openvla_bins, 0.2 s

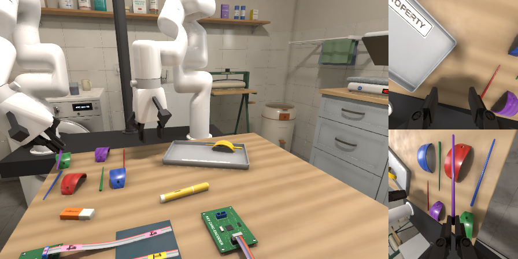R -383 40 590, 51 71 49, -74 65 -16, 6. L -140 14 700, 0 95 32, -82 19 -55, 54. Camera 309, 0 -95 -32

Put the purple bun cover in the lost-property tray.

97 129 123 136 133 108 0 90 130 124 128 155 135 155
